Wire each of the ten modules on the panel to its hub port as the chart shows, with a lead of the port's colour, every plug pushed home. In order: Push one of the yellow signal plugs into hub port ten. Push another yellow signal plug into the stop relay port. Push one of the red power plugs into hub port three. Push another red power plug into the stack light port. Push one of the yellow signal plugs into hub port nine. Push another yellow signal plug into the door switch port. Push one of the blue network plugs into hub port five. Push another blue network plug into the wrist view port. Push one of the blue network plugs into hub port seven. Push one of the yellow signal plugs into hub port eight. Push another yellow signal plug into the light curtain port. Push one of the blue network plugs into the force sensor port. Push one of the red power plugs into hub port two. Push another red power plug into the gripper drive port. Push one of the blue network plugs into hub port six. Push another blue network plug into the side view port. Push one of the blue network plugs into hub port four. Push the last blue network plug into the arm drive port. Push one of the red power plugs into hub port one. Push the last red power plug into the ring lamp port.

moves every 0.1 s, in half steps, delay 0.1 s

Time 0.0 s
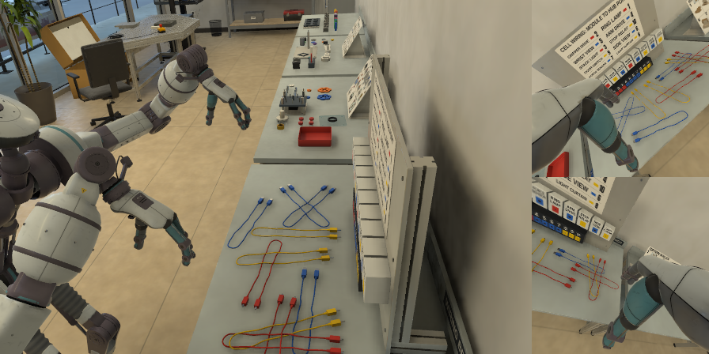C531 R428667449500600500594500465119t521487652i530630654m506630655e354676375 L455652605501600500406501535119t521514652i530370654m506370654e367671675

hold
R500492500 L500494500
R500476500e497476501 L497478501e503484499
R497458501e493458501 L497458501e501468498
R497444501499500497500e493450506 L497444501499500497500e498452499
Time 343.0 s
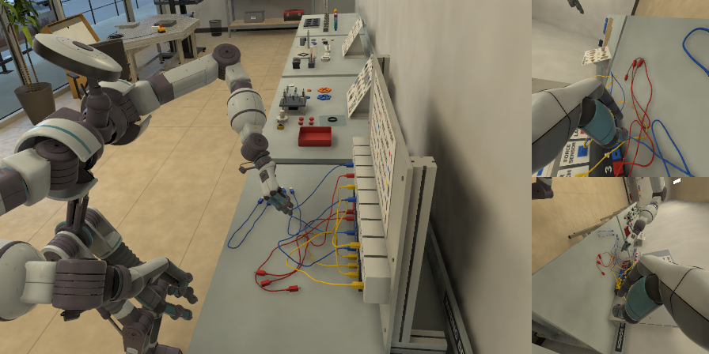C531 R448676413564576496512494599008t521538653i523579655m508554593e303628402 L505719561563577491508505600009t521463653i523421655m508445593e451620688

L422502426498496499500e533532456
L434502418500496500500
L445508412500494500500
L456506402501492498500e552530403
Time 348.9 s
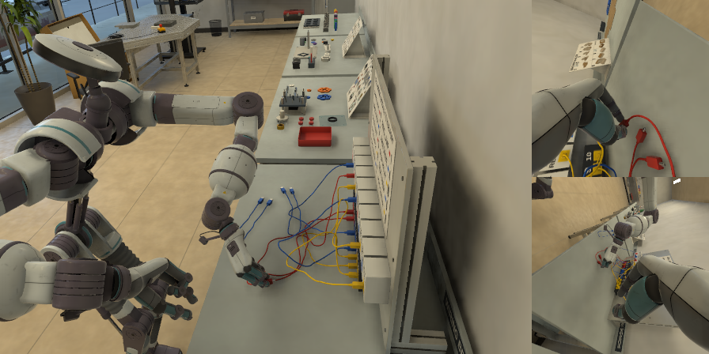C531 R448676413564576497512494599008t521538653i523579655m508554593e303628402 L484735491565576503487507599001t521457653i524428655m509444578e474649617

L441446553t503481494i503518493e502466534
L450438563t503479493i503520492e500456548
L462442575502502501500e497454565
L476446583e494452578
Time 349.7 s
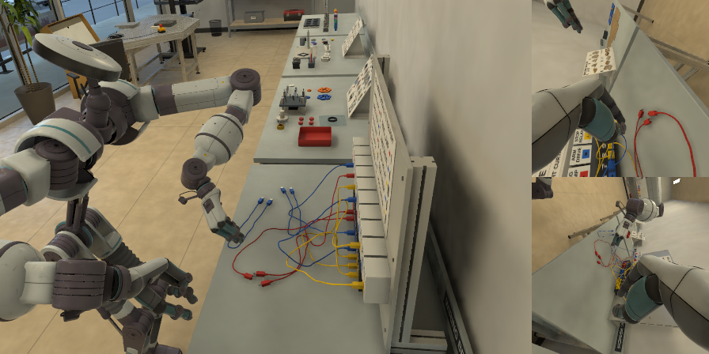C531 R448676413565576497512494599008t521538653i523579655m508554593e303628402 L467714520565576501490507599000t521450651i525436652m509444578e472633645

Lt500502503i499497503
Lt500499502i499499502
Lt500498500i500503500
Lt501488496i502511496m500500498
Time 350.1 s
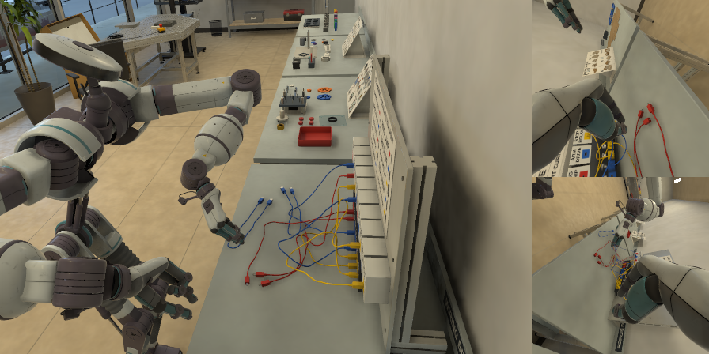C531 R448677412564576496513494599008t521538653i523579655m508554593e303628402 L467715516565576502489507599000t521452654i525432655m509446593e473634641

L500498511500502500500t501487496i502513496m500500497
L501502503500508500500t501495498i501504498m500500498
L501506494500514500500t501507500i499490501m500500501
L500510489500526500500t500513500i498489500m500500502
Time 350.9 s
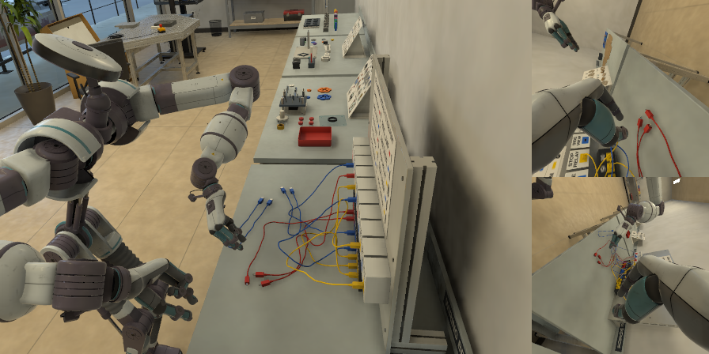C531 R448676413564576497512494599008t521538653i523579655m508554593e303628402 L467717514563576485517506598008t521462653i523422655m509445593e471631648

L504516486499552502500
L507516485499554502500
L508516486501554503500
L510514487501554503500
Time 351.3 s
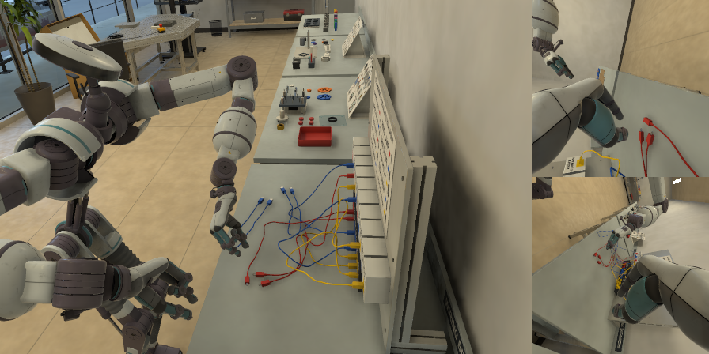C531 R448676413564576496513494599008t521538653i523579655m508554593e303628402 L467720510553576462553506585009t521462653i524421655m509445593e470623650

L511514485501552503500
L510516483501552503500
L510516483501552503500
L510516483500554500500
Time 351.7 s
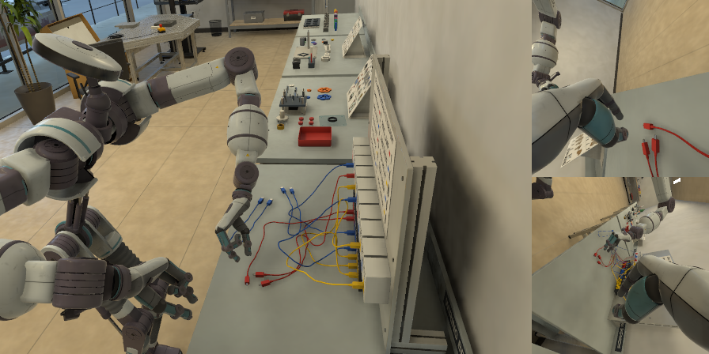C531 R448676413564576496513494599008t521538653i523579655m508554593e303628402 L468723507534576445581506559009t521462653i524421655m509445593e470613639

L512516483500552500500
L511516481502550501500e509518432
L508518482502546501500e510538448
L507520484502538501500e511552461
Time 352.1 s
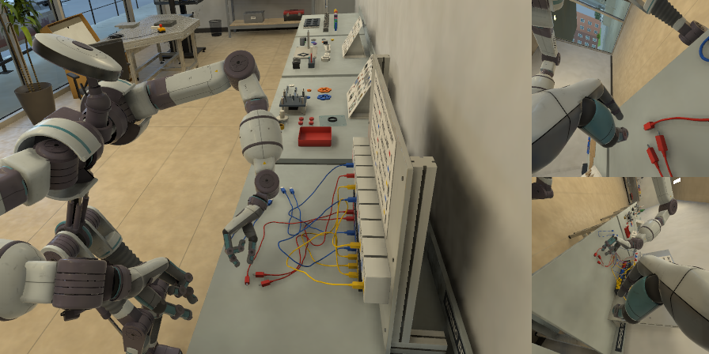C531 R448676413564576496513494599008t521538653i523579655m508554593e303628402 L469726503514576436596506528009t521462653i524421655m509445593e472614625

L506518487502528501500e508550477
L503516493500516500500e506538487
L502514496e503522493
Le501510503
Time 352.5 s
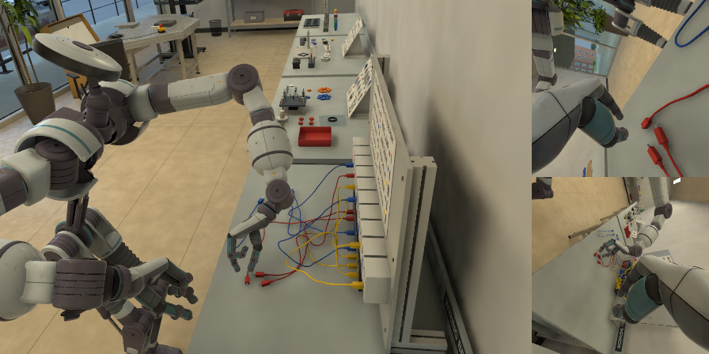C531 R448676413564576496513494599008t521538653i523579655m508554593e303628402 L470731500496576435600507502009t521462653i524421655m509445593e474624620

L498500499501500498500
hold
hold
hold
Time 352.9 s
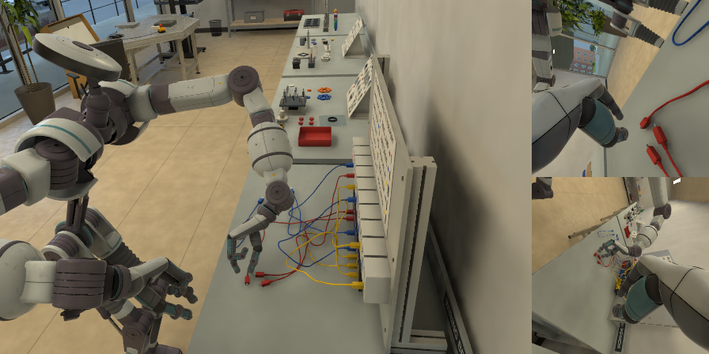C531 R448676413564576496513494599008t521538653i523579655m508554593e303628402 L470731500497576435600506502009t521462653i524421655m509445593e474625619

hold
L504508502e502516505
L505518502e503528508
L506530505e504542511
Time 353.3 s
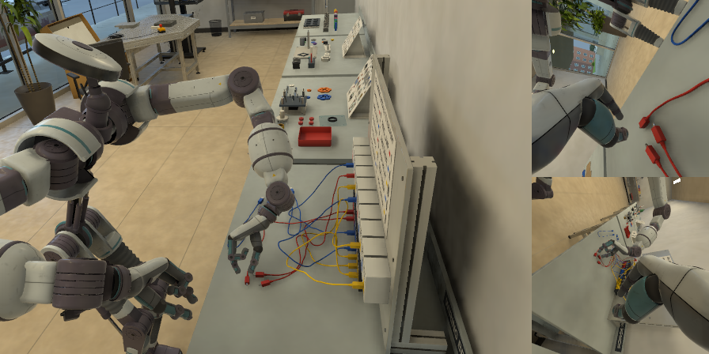C531 R448676413564576496512494599008t521538653i523579655m508554593e303628402 L470733501497576435600506502009t521462653i524421655m509445593e474626620

L505536504e504550511
L505540504e503556512
L505538504500500500500e501546507
L502528510
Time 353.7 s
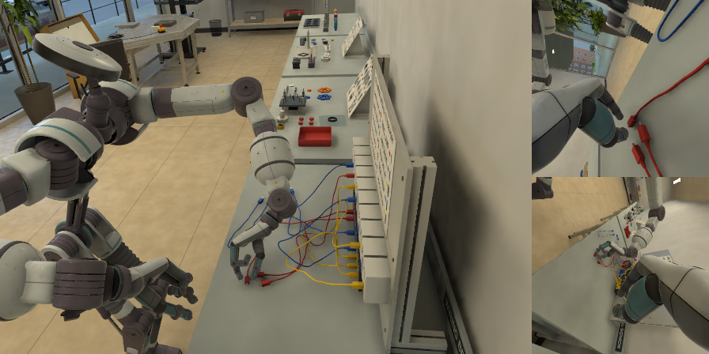C531 R448676413564576496512494599008t521538653i523579655m508554593e303628402 L471740501496576435600506502009t521462653i524421655m509445593e475636622

L500518511
L499510513
L499506513
L500502509
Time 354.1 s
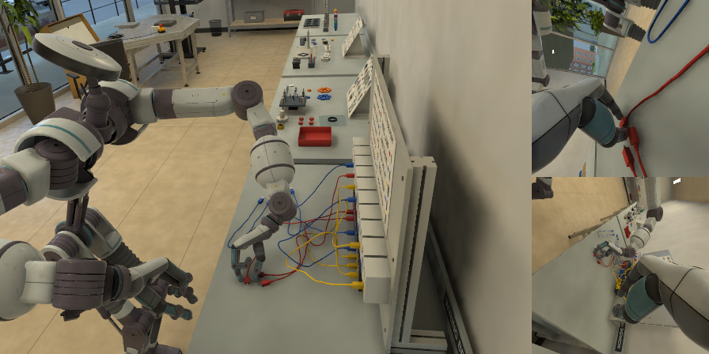C531 R448676413564576496512494599008t521538653i523579655m508554593e303628402 L471744504496576435600506502009t521462653i524421655m509445593e474640624

L501502507
hold
Lt502501500
hold
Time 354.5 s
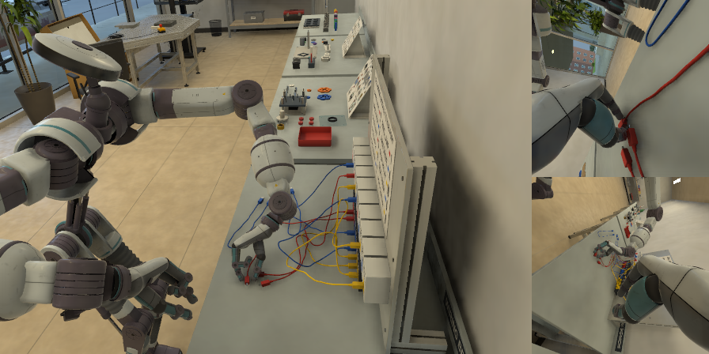C531 R448676413564576496512494599008t521538653i523579655m508554593e303628402 L471744505497576435600506502009t520463653i524421655m509445593e474640625

hold
Lt502499501i500502500
Lt501496501i500505500
Lt501496500i500505500
Lt501494500i500506500
Lt502494500i501506500
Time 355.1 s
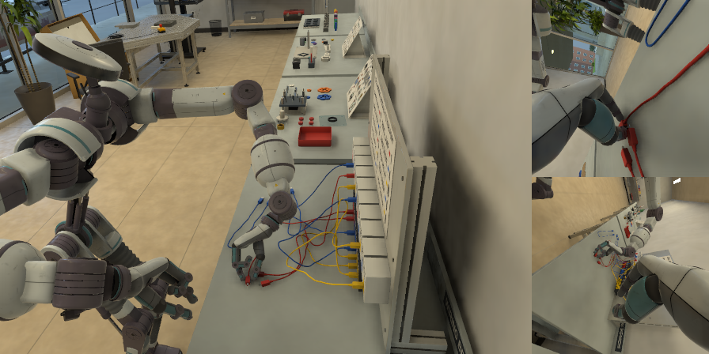C531 R448676413564576496512494599008t521538653i523579655m508554593e303628402 L472744505497576435600506502005t520460654i524425655m509445593e474640625

Lt501498499i500502499
Lt502491497i501509497m500500498
Lt503483494i503517493m500501496
Lt503480493i503520492
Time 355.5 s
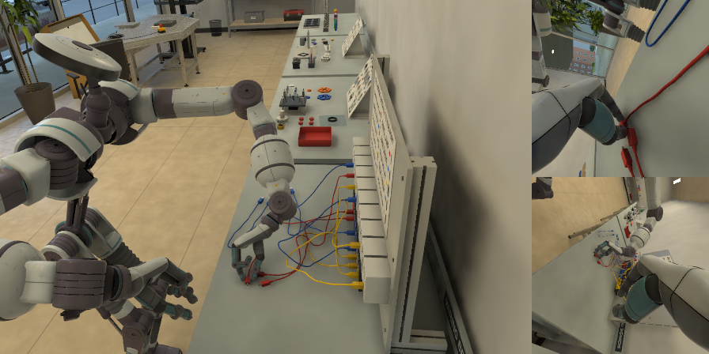C531 R448676413564576496512494599008t521538653i523579655m508554593e303628402 L471744505497576435600506502001t520458653i524427655m509445592e474640625

Lt503483494i503518493m500500496
Lt503485496i503515495m500500496
Lt502491498i502509497m500500496
Lm500500496
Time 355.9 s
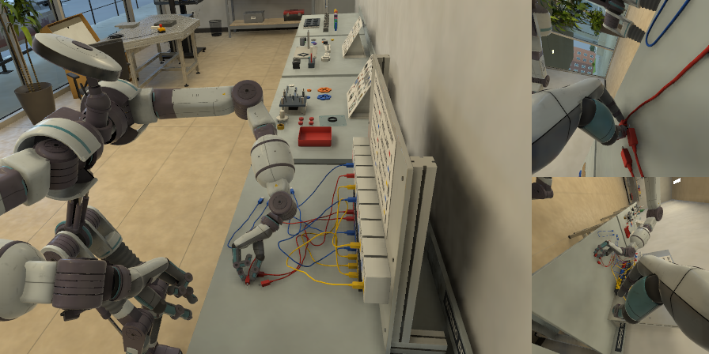C531 R448676413564576496512494599008t521538653i523579655m508554593e303628402 L471744505496576435600506502000t520457653i524428655m509446586e474640625

Lt502487496i501513496m500500496
L499496502502500501500t503485495i502515495m500500496
L497488503t502487496i502513496m500500496
L492474512500494500500t502491498i502509497m500499497
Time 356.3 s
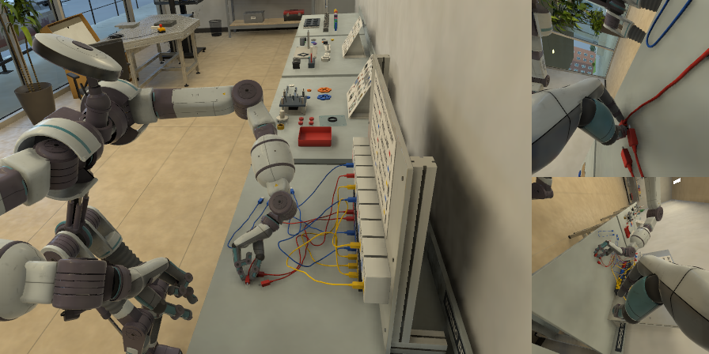C531 R448676413564576496512494599008t521538653i523579655m508554593e303628402 L471744505496577436600507502000t520457653i524428655m509446581e474640625

L489464526500486500500
L485454544500476500500t502490497i501511496m500499499
R499498502 L481448557500468500500t502490497i501509497
L482446571500460500500t502489497i501510497
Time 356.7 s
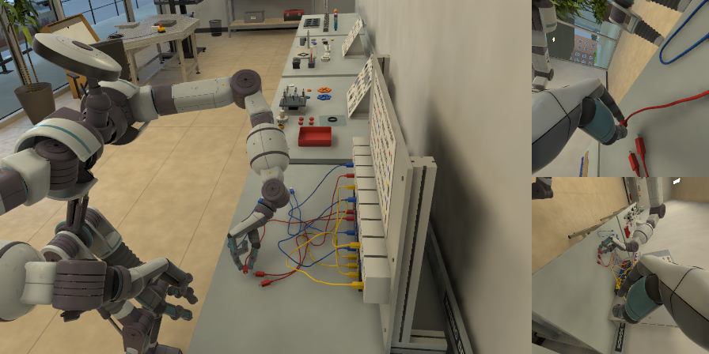C531 R448677413564576497512494599008t521538653i523579655m508554593e303628402 L469737510503577436599506512001t520458653i524428655m509445579e473633635

L489448578500456500500
L499452585500454500500t502490497i501509497
L507452587499454502500t502488497i502512496
L515454590499456502500t502486496i502514495
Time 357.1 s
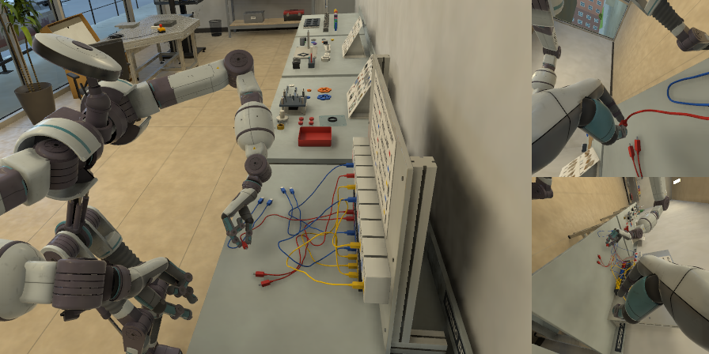C531 R448676413565576497512494599008t521538653i523579655m508554593e303628402 L468725529526577442588506547001t520458653i524428655m509444578e466620659

L520456592500456500500t503484495i503516494
L522456593500454500500t503482494i503518493
L523456591500454500500t503480493i503520493
L526458588502458501500t504479492i504521492
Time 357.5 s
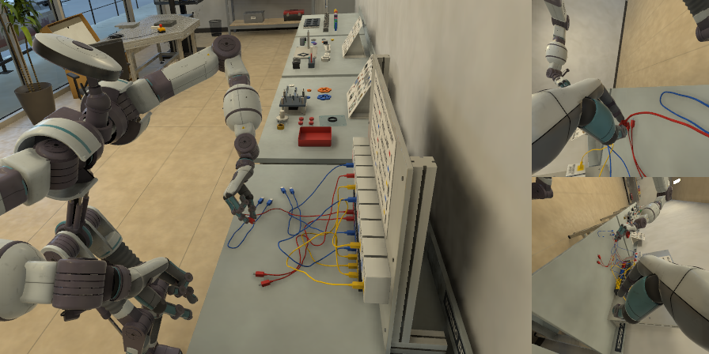C531 R448676413565576497512494599008t521538653i523579655m508554593e303628402 L473715549544577453567506574001t520457653i524428655m509444578e453610681

L529462583502462501500t504479493
L523476556502474501500
L516490529501488498500
L513498515501496498500
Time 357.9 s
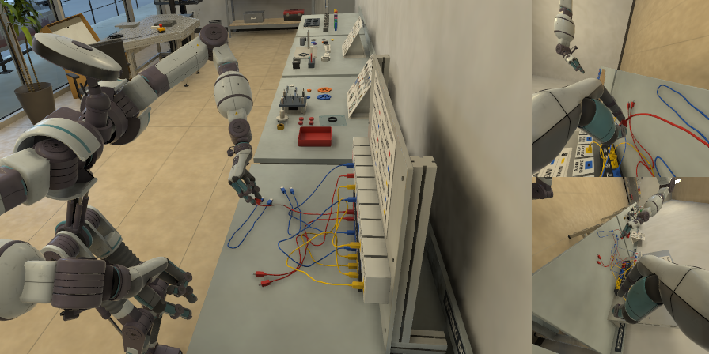C531 R448676413565576497512494599008t521538653i523579655m508554593e303628402 L478708565553577465548507587000t520457653i526428655m509444578e440601694

L511498514503496499500t503486496i500515494
L511496514502496501500t503492498i499509497
L510494513500496500500
L509496515500494500500
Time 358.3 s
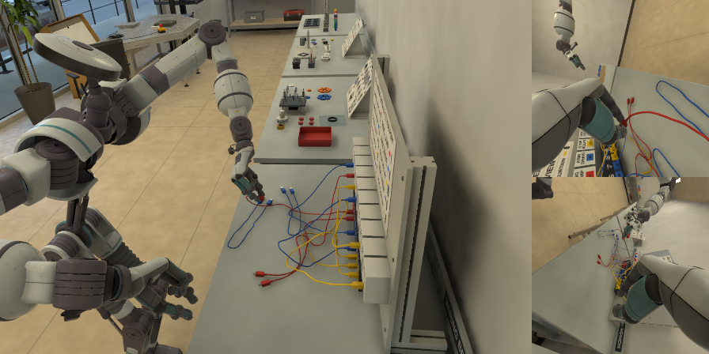C531 R448676413564576497512494599008t521538653i523579655m508554593e303628402 L481707568555577467546506589001t520458653i524428655m509444578e438600696

L511494516
L511494516500496500500
L511496514500496500500
L510496513500494500500e491502511
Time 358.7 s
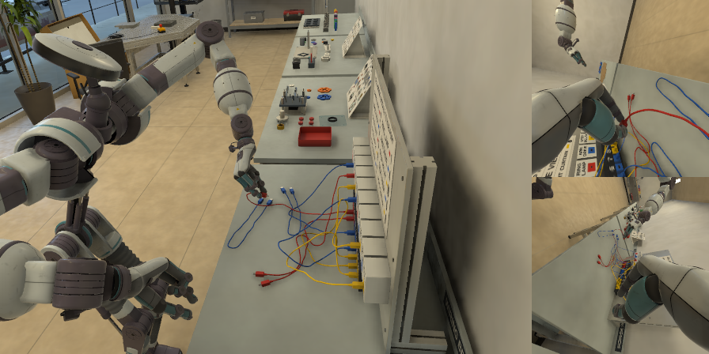C531 R448676413564576497512494599008t521538653i523579655m508554593e303628402 L483706571556577468543506590001t521458653i524428655m509444578e436599698

L521492527500492500500e480510524
L536488547501490498500e468514538
L551484562501488498500
L558486572500486500500
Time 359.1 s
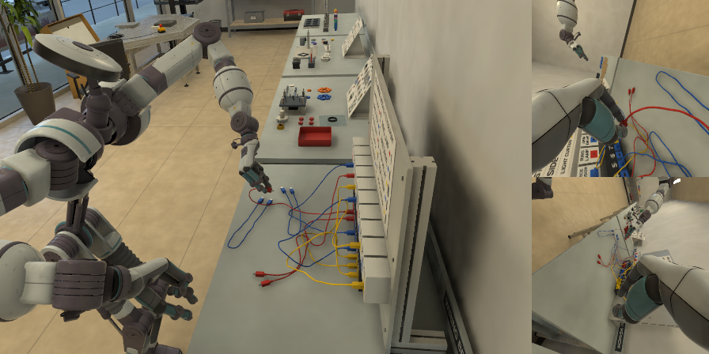C531 R448676413565576497512494599008t521538653i523579655m508554593e303628402 L489704579558576472537506593001t521458653i524428655m509444578e432601702

L564484577500484500500t501491497e459524543
L568482578502484501500e456536548
L568482578502484501500e456546548
L567484580500484500500t502488497i502512496e462556542
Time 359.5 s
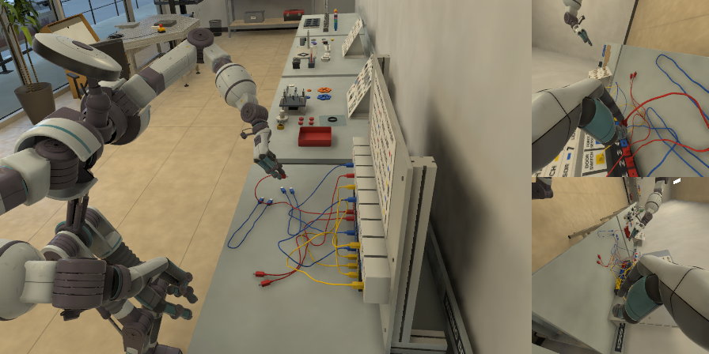C531 R448676413565576497512494599008t521538653i523579655m508554593e303628402 L502701595560577479527506596001t521458653i524428655m509444578e422608713

L570482579500484500500t502489497i502511496e466556537
L573484572501484498500t502491498i502510497e476556529
L574492564501488498500t502489497e492558518
Re500502500 L580496551500492500500t502487496i502512496e507548503
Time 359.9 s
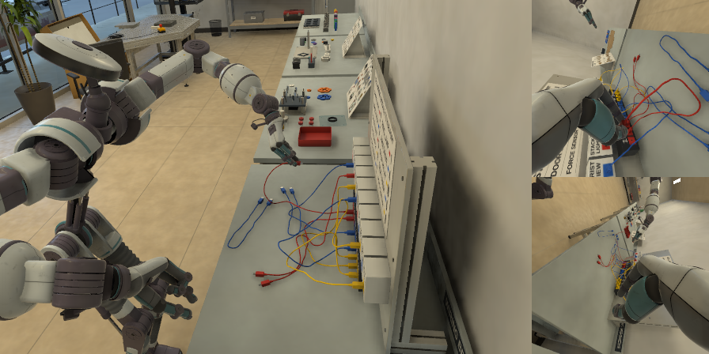C531 R448676413564576496512494599008t521538653i523579655m508554593e303628402 L517697612562577485516506599001t521458653i525428655m509444578e415621721

L585500540500494500500t501489497i501511496
L587502530t501491498i501510497
L588506524t502489497i502512496
L589508522t502486496i502514496
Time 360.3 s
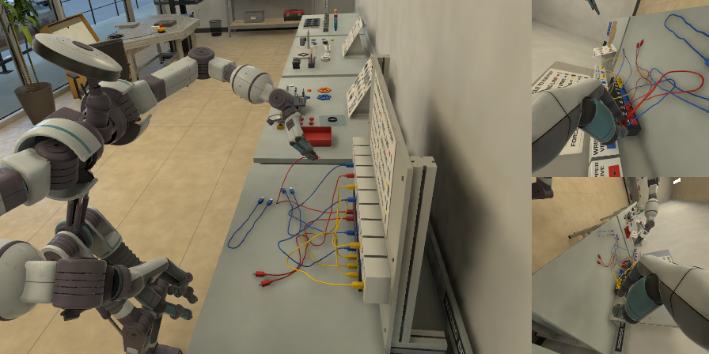C531 R448676413564576496513494599008t521538653i523579655m508554593e303628402 L535697621562577487513506599001t521458653i524428655m509444578e420628720

L587508521t502484495i502516494
L581512519t503481494i503518493
L576514512t503482495i503517494
L564518504t503481494i503517494
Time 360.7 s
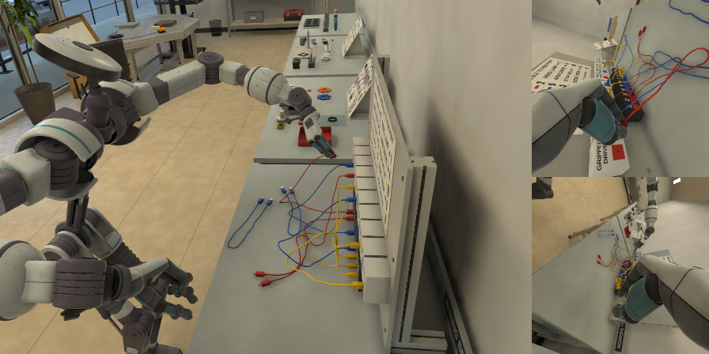C531 R448676413564576496513494599008t521538653i523579655m508554593e303628402 L553700625562577487513506599001t520458653i524429655m509444578e430632713

L551518499t503479493i503519492
L534516498i503521492
L521508498t503484495i503516494
L507504499t502491497i501509497
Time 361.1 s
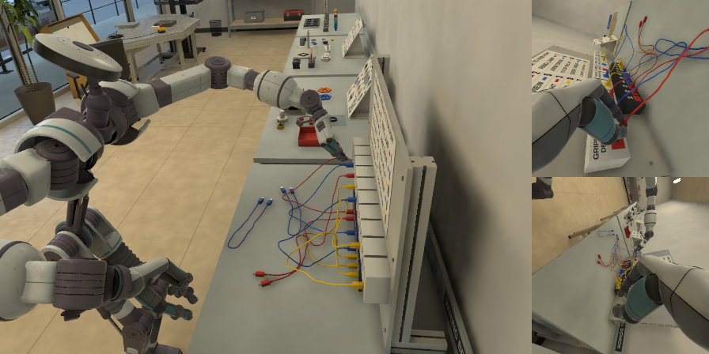C531 R448676413564576496513494599008t521538653i523579655m508554593e303628402 L563703625562577487513506599001t520457653i524428655m509444578e438636706

hold
L500500500501500498500
hold
L500500500
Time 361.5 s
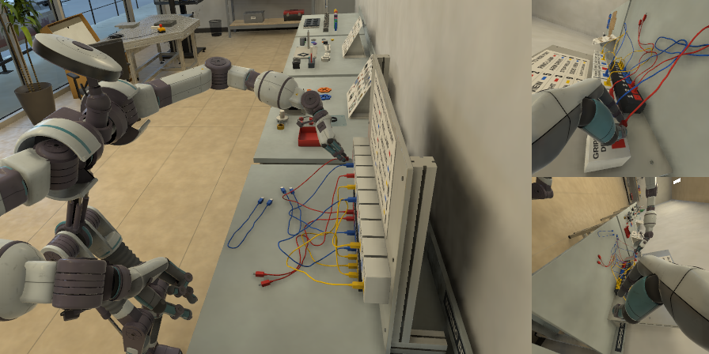C531 R448676413564576496512494599008t521538653i523579655m508554593e303628402 L564703625563577488513505599001t520458653i524428655m509444578e439636705

hold
hold
L501496507499498502500e497490501
L503494517499496502500
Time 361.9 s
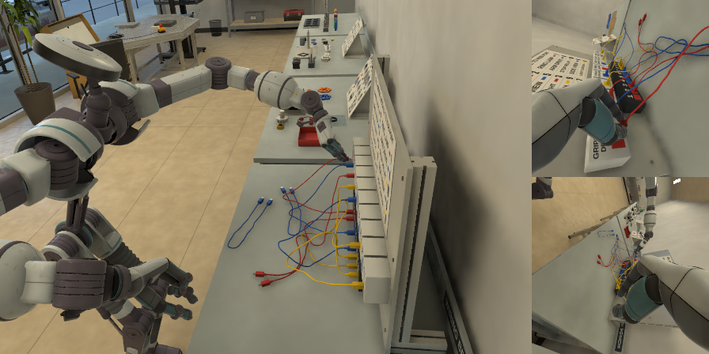C531 R448676413564576496512494599008t521538653i523579655m508554593e303628402 L564703626563577488513506599001t521458653i524428655m509444578e438636705

L504492520499494502500
L503494517501494503500
L506494511
L507498503
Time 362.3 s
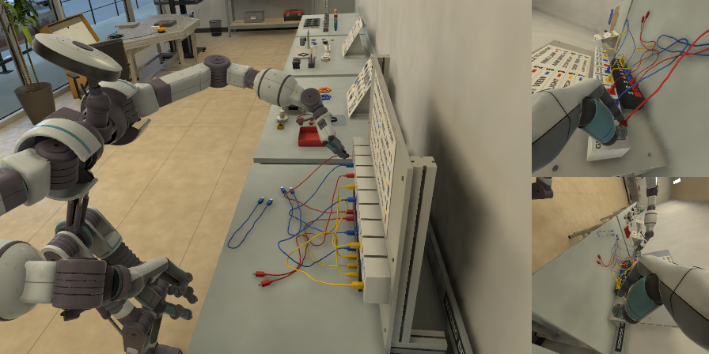C531 R448676413564576496512494599008t521538653i523579655m508554593e303628402 L565702630562578490509506599001t521458653i524428655m509444578e438634706

L505502498
L505502498
L506500501
hold
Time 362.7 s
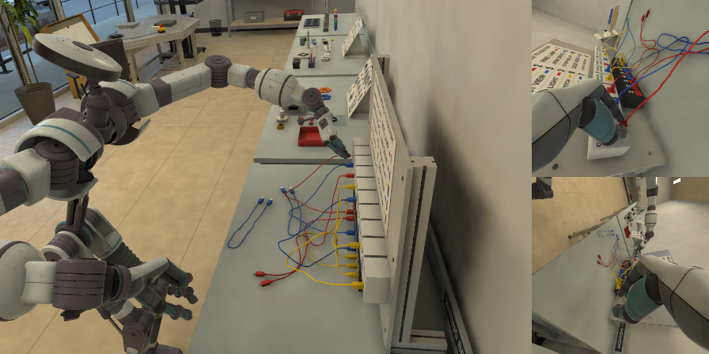C531 R448676413564576496512494599008t521538653i523579655m508554593e303628402 L566702629562578490509506599001t521458653i524428655m509444578e438634705

L504500500
hold
L504500500
Lt502488497i502511496
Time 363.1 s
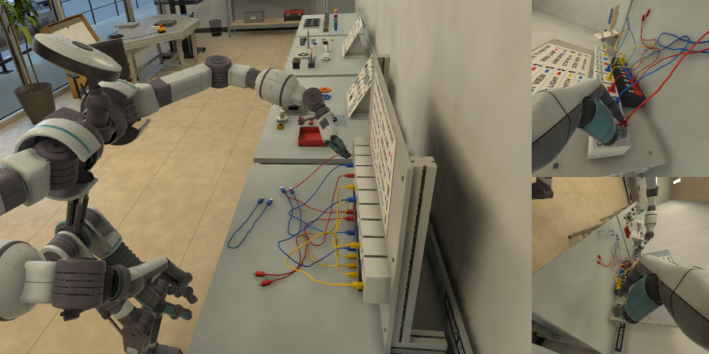C531 R448676413564576496512494599008t521538653i523579655m508554593e303628402 L567702629562578490509506599001t521458653i524428655m509444578e439635705

Lt502486496i503514495
Lt502484495i503516494
Lt502481494i502518493
Lt502479493i502519492
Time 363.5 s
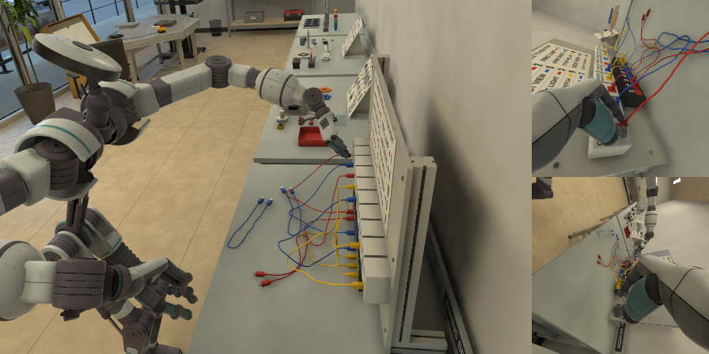C531 R448676413564576496512494599008t521538653i523579655m508554593e303628402 L567702630562578490509506599001t521458653i525429654m509444578e439635705

L503502499t503478493i504520492
L510502498
L515504496
L520504496
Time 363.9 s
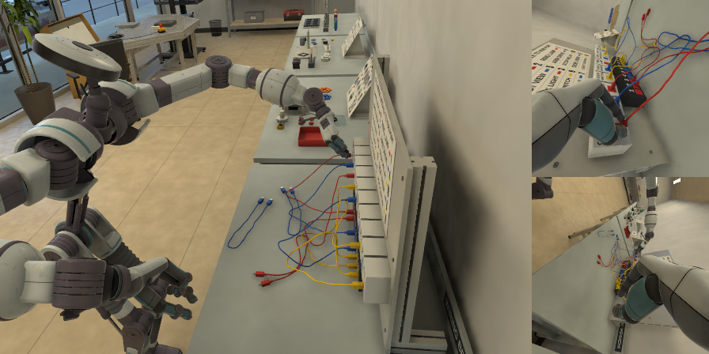C531 R448676413565576496512494599008t521538653i523579655m508554593e303628402 L567702630562578490509506599000t521457653i526429654m509444578e440635704

L521506496
L520506496
L512506497
L504504500
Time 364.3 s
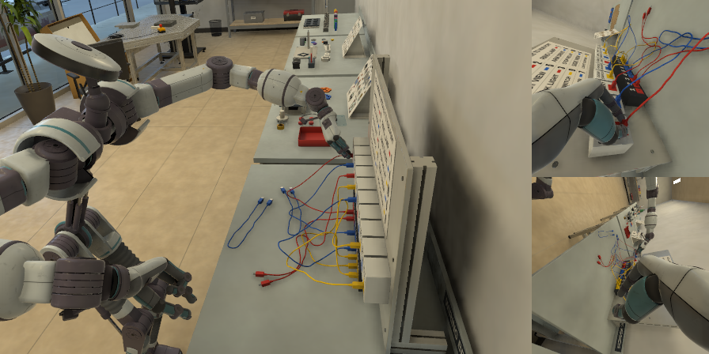C531 R448676413565576496512494599008t521538653i523579655m508554593e303628402 L569702629562578490509506599000t522457653i526429654m509444578e441635702

L500504500
L497504501
L496502500
L498502499500500500500
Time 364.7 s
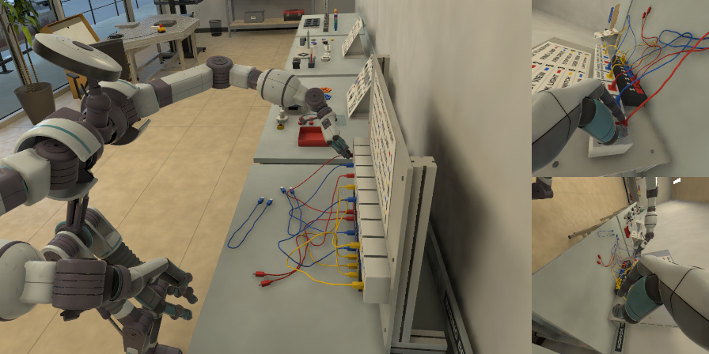C531 R448676413564576496513494599008t521538653i523579655m508554593e303628402 L569702629562578490508506599000t521457653i526428654m509444578e441635703

hold
hold
Lt501489497i500511497
Lt501500500i500501500
Lt500501500i501500500
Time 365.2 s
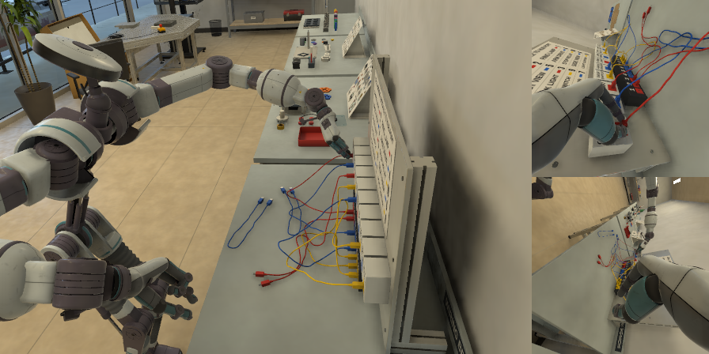C531 R448676413564576496512494599008t521538653i523579655m508554593e303628402 L568702629563577491508506600001t521457653i526428655m509444578e440635704

Li501500499
Lt500501500i500500499
Li500499500
Lt501503500i500497500
Lt501504500i500497500
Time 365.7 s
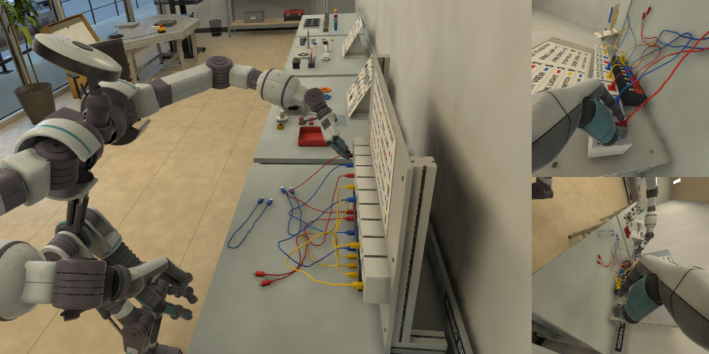C531 R448676413564576496512494599008t521538653i523579655m508554593e303628402 L568702629562578490508506599004t520460653i526426655m509444578e440635704

Lt500502500m500501502
Lt500501500i498498500m500501507
L498498499m500502509
L496492500m500501509
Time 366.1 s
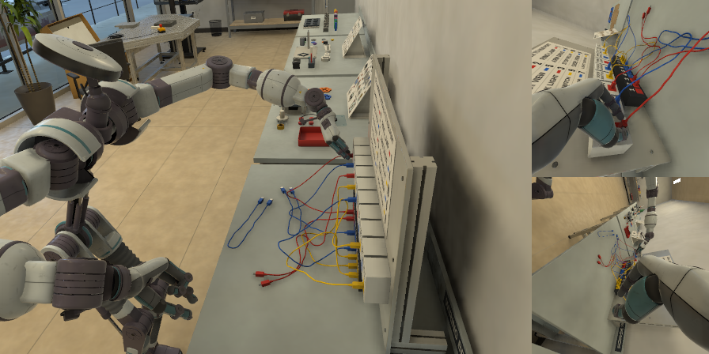C531 R448676413564576496512494599008t521538653i523579655m508554593e303628402 L568702629562578490508506599008t521463653i525423655m509445581e440635704

L488484503i499499500m500500507
L477478503m500499504
L463476505m500499502
L446478509m500499501
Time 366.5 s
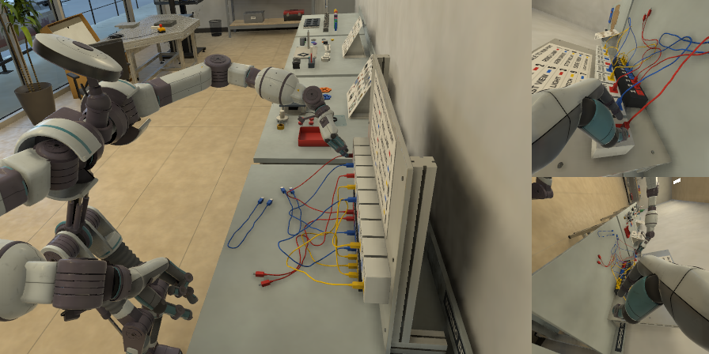C531 R448676413564576497512494599008t521538653i523579655m508554593e303628402 L566699629562578490508506599008t521463653i524421655m509446591e438633706

L427490511m500500501
L411500513498500499500
L404508514e428494553
L401512515
